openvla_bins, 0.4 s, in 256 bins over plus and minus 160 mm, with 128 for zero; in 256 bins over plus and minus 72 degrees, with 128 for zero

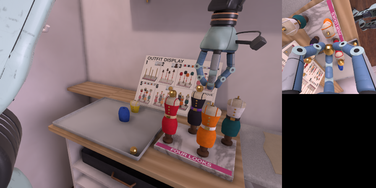R 201 -31 452, -4 93 35, -100 0 -9, 20, tips 0 -18 147, 15 9 147, -16 9 146. Base. Camera 385, 3 -93 -36

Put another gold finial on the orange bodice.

135 151 128 128 126 127 9 128 127 129 130 129 129 125 129 130 128 128 128
